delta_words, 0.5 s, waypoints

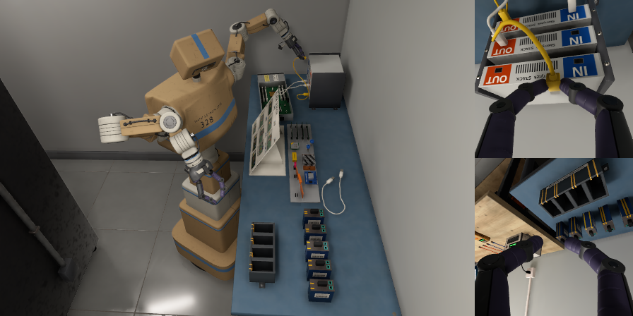R -122 923 763, 43 83 -36, 64 0 77, 25, tips 0 -21 146, 0 21 146. L 337 991 1885, 62 77 -16, 23 1 97, 11, tips 0 14 146, 0 -13 146. Base. Camera 1248, -4 69 72, 100 6 0

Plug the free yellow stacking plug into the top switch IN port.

R right 0 tipaway 0 close 1t500500500i500500500 L left 17 down 42 away 36 tipaway 1 ccw 7 tipleft 2 close 11t500490496i500516493 B500500500
